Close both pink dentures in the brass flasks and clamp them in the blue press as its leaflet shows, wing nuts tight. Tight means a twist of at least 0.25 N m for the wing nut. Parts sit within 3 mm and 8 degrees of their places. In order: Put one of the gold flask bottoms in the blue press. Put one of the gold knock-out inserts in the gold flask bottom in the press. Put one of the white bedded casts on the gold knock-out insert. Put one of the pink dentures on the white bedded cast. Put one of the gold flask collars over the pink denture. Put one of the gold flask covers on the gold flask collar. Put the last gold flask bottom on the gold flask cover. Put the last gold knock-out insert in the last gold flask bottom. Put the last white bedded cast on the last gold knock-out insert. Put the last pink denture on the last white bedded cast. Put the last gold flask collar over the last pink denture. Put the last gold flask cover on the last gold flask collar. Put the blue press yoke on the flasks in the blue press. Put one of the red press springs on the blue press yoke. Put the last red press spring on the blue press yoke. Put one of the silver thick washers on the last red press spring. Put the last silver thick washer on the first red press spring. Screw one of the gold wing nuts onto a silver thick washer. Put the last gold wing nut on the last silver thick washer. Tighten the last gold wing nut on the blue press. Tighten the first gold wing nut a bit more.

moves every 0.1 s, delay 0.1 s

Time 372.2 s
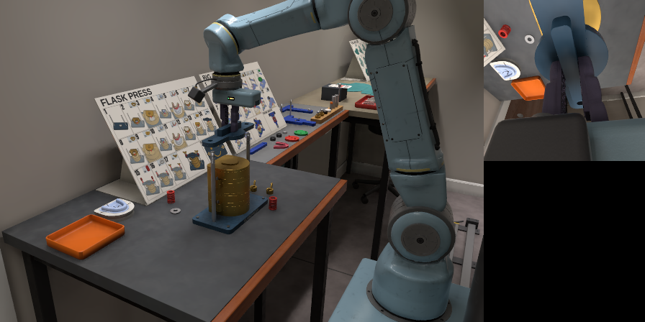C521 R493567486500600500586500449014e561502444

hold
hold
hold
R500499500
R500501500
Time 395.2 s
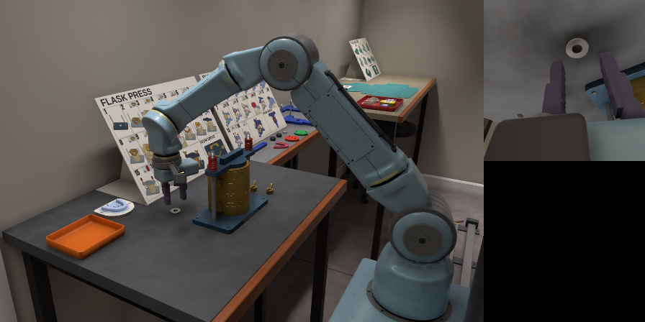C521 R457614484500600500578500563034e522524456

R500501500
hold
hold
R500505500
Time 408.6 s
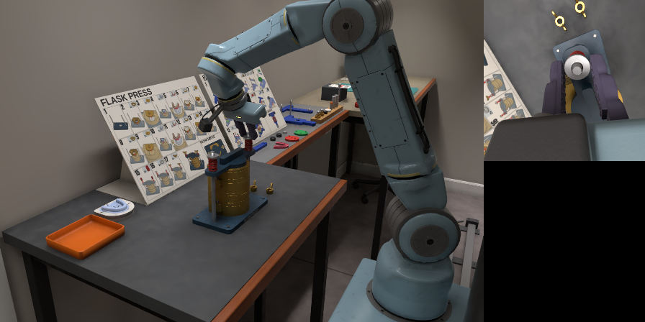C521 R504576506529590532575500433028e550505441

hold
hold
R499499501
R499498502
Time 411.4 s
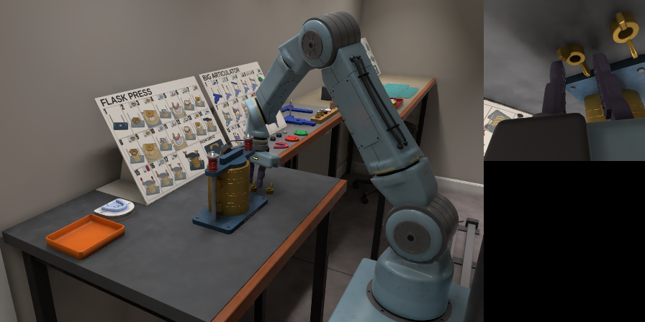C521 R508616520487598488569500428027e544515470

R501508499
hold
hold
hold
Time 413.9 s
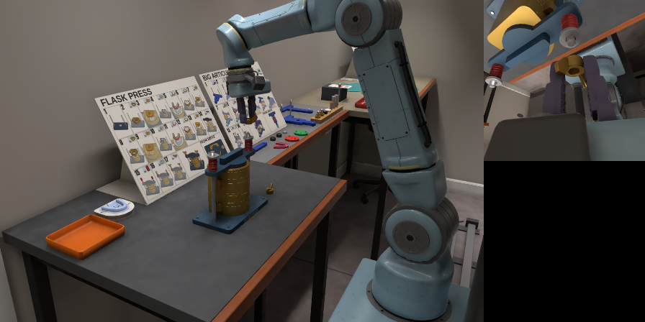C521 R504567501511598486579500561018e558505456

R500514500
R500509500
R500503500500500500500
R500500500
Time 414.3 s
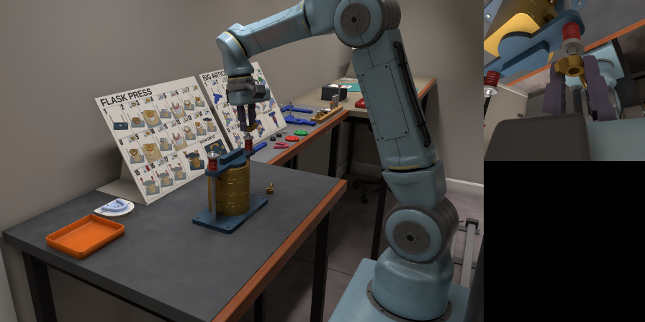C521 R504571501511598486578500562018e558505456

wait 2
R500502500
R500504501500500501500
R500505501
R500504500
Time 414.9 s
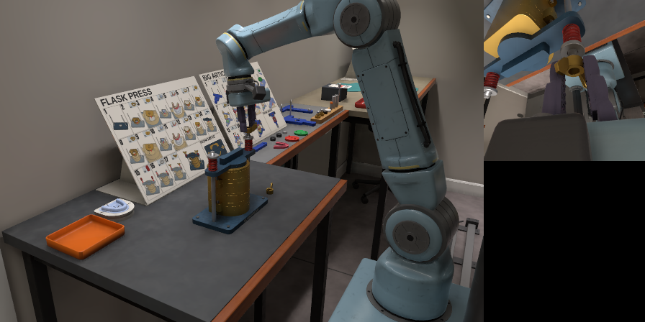C521 R504572501511598486578501563018e558505456

R499504500
R500504500
R500500500
hold
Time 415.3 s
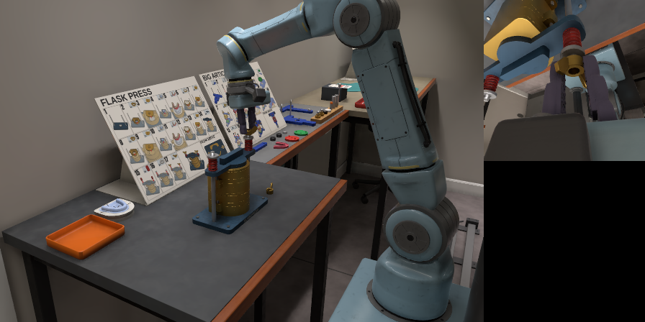C521 R504574501510599486578501562018e558505456

hold
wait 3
R499500501500519500500
R498500502500539500500
R499500503500549500500
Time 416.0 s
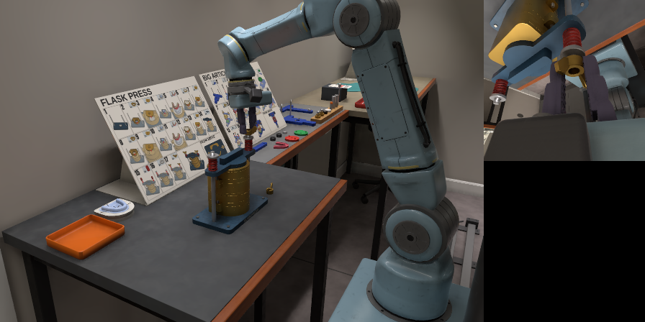C521 R503574502507598484589501546018e558505456

R499500504500552500500
R500500504500552500500
R501500504500551500500
R501500503500550500500
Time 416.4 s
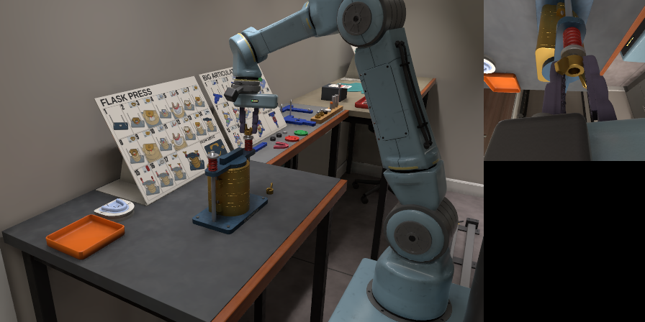C521 R503574503494598484596501472018e559504454

R502500503500549500511
R501500502500536500500
R501500501500516500500
hold
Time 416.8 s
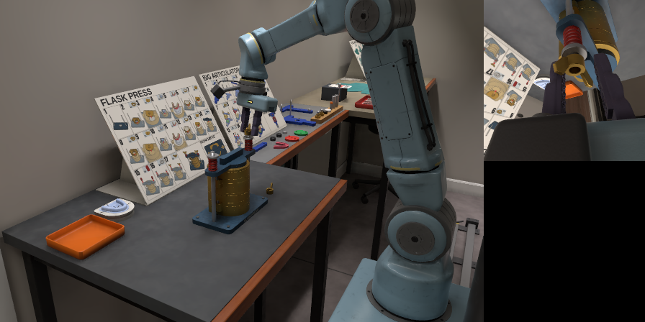C521 R504574504486598490563501422029e562502451

R501500500500500500537
R501499501
R500497502501499499500
R500495503502499498500
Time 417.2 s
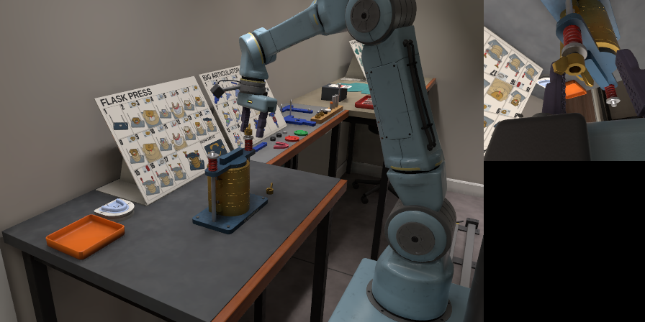C521 R504573505486598490562501422055e562502450

R500493504502500497500
R504494505503500496500
R510497505503500496500
R515499500503500496500
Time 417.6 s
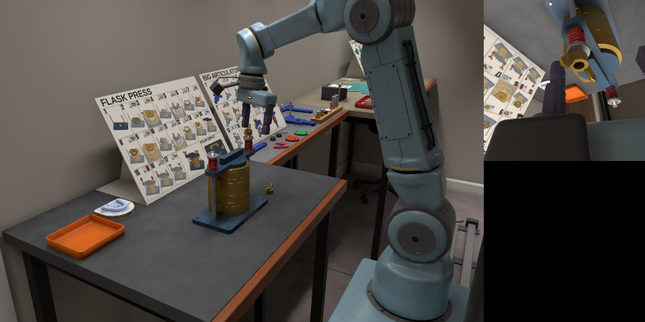C521 R505571507491599494563501422066e561502450

R518500494503500496500
R515500487502500497500
R509500481502500497500
R500500479502500497500
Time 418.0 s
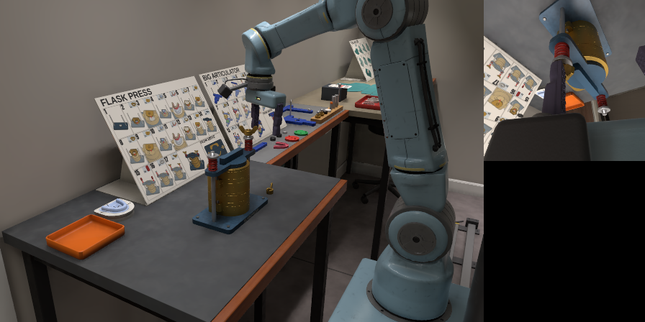C521 R511571503495600497562501422066e566501447

R490500480502500497500
R482500487501500497500
R478500495
R479501506
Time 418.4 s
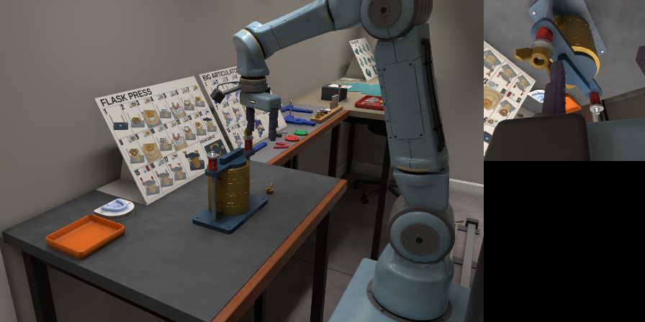C521 R507571497500600500562500422066e566500444

R485501515
R493501520
R501501522
R511500518
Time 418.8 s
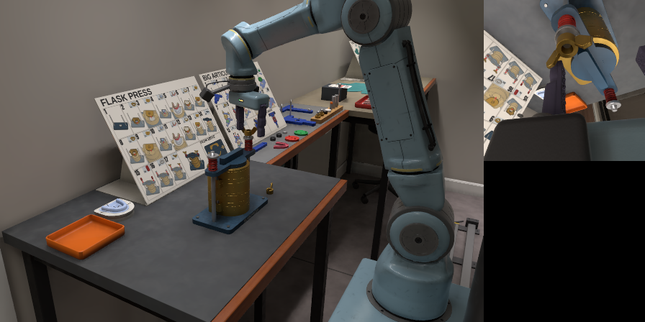C521 R502571503500600499562500422066e559503448

R518500512501500500500
R522500503
R521500494
R514500485
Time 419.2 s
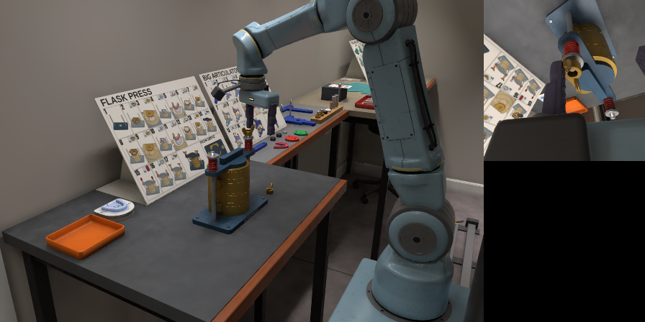C521 R509571506500600500562500422066e562502449

R507500480
R497500479
R488500482
R481500490
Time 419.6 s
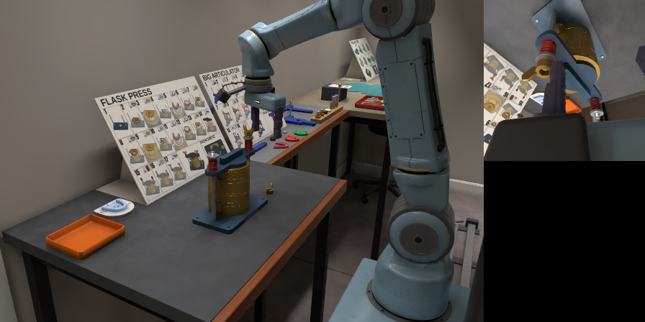C521 R510571498500600500562501422066e567500445

R478500498
R480501508
R486501516
R495501521
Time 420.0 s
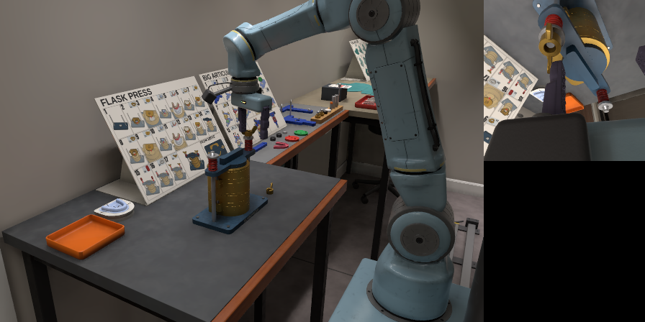C521 R502571499500600500562500422066e562502446

R504501522
R513500517
R519500510
R522500501
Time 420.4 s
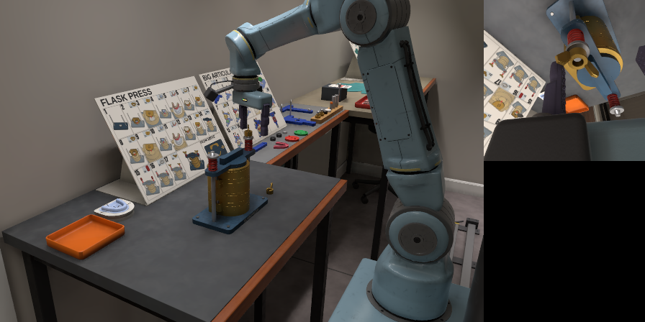C521 R505572506500600500563500422066e559503449

R520500492
R512499484
R504499478
R494500479
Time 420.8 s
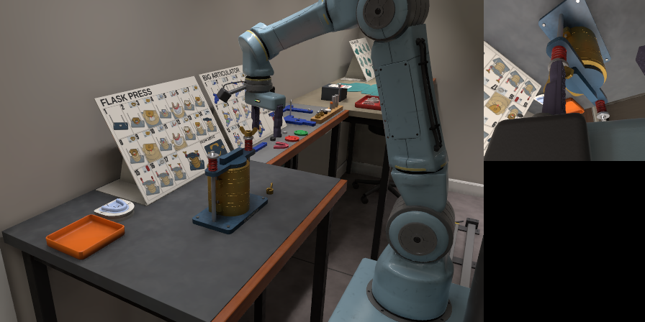C521 R511572502500600500562501422066e566501446

R486501483
R481501492
R478500501
R481500511
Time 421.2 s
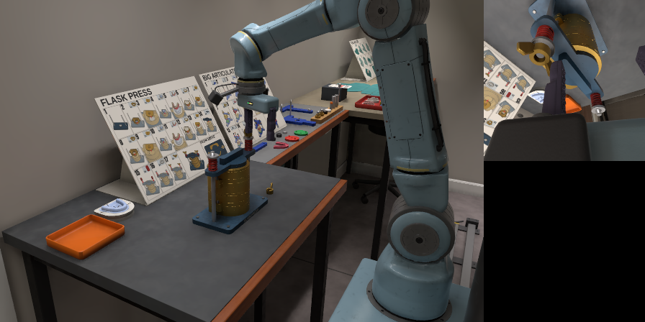C521 R505572497500600500562500422066e565501445

R488501517
R498501521
R507501521
R515500515
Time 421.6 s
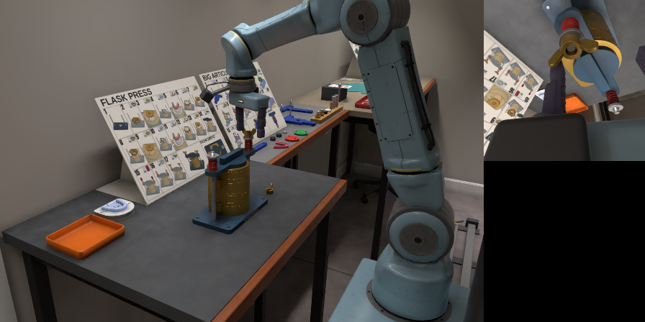C521 R502572504500600500562500422066e559503449

R520500508
R521500499
R519500489
R510500482
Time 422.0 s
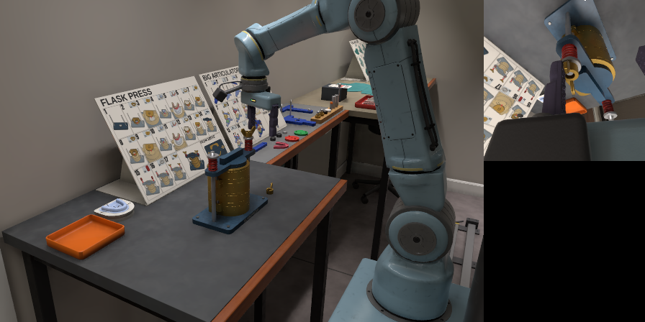C521 R509572505499600500562501422066e563502448

R502499478
R492500480
R485500485
R481501493
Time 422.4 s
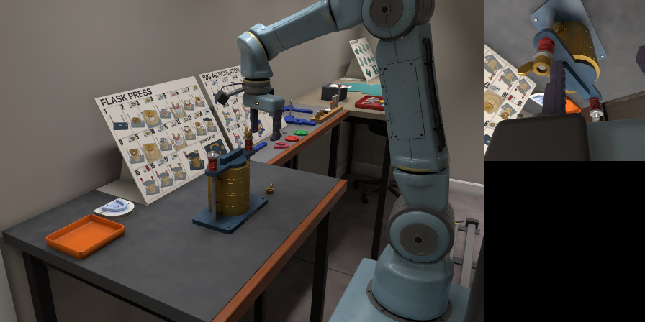C521 R509572498500600500562501422066e567500444

R482501499
R490500501
R498499500
R502498499
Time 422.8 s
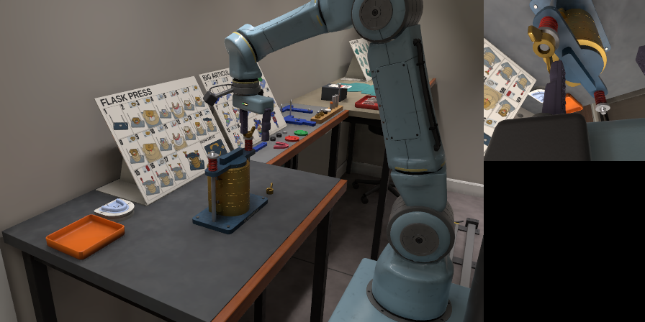C521 R504572497500600500562500422066e563501445

hold
hold
R500500500
R500494500
R501489500
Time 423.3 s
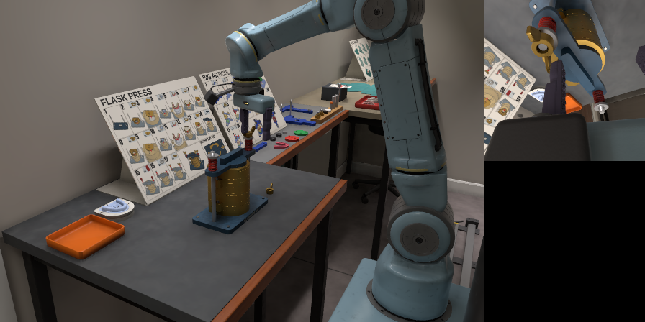C521 R504572497500600500562500422066e564501445

R505489501500499500500
R512494503500498500461
R521504505499492501500
R529514508498485502500
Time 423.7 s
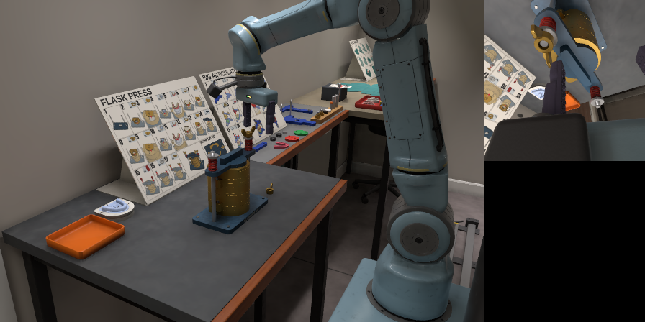C521 R507568497500600500564500423066e566500444

R532525514497476502500
R529532518496469502500
R520539521495465502500
R512544524494464502500
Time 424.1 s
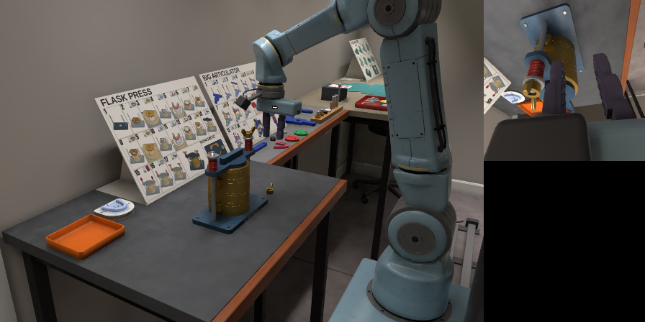C521 R519578502497600495586500448027e570500446

R502548523493463501500
R495549518494464501500
R490546511495470500500
R490540505497480500500
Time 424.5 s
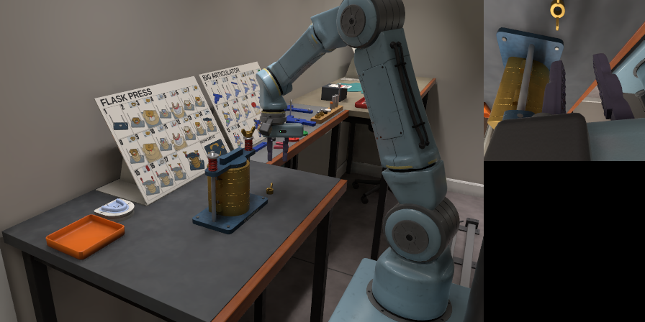C521 R521598512500599485600500500027e558506461

R492530500499489500500
R497521499
R499511499
hold
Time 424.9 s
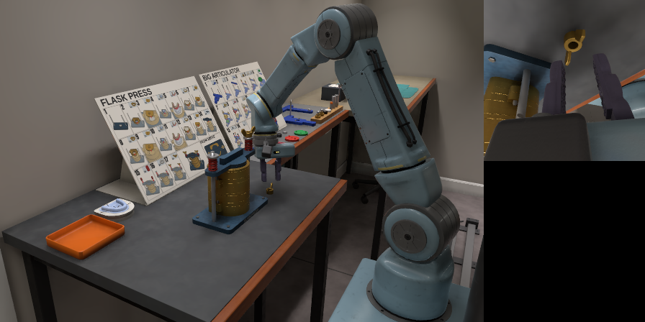C521 R518612513504598482598500520027e551511468

hold
R500507500
R500514500500499500500
R501516500
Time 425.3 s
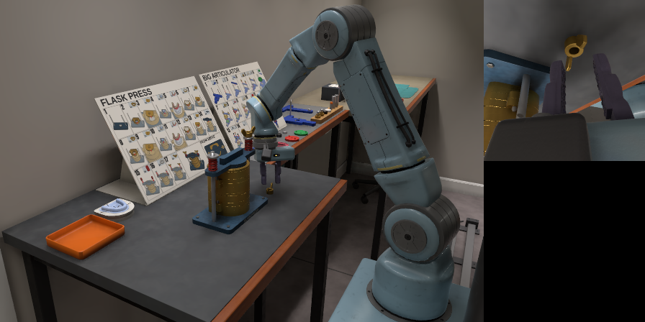C521 R518614513503598483598500520027e550512469

R502513500500500500473
R501507500
hold
hold
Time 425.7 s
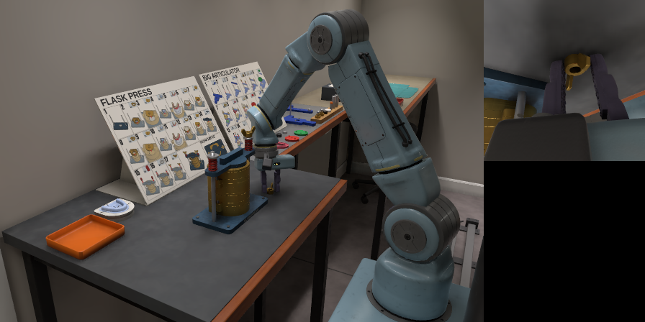C521 R519619513504598482598500520020e548514471

hold
hold
R500499500
R501493500
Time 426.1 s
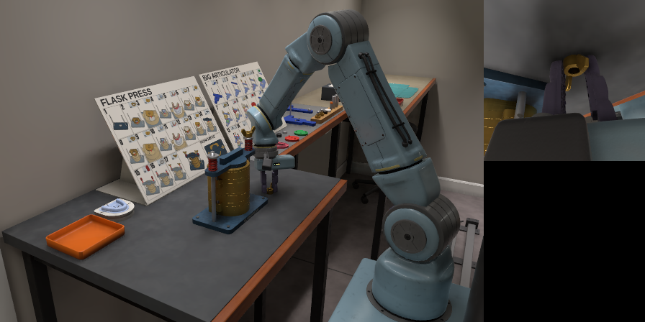C521 R519619513504598483598500520018e548514471

R502485500
R505473499
R508462499
R510451496500498500500
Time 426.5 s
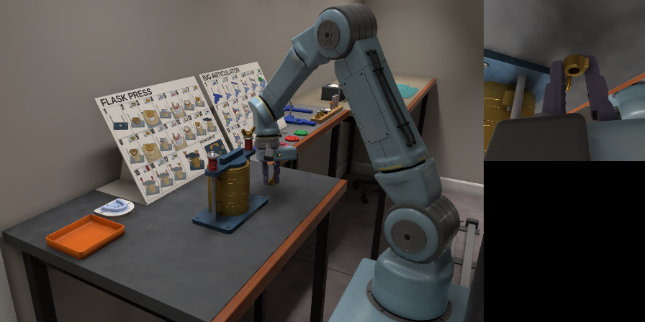C521 R520610513504598483598500520018e551511468

R510445492500494500500
R505444484500486500500
R496448477500478500500
R485455469500473499500
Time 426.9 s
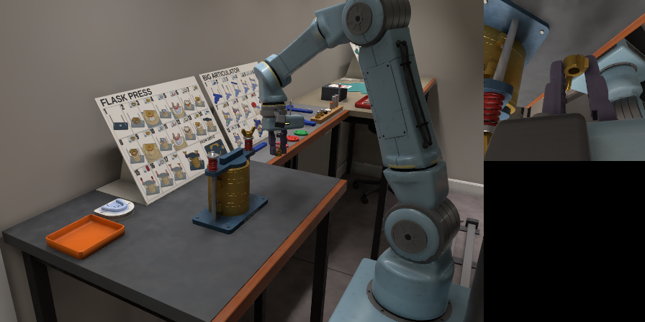C521 R523587508505599484594500534018e562504458

R476462463499471499500
R468471459499471500500
R462478458500471500500
R459485458500475500500
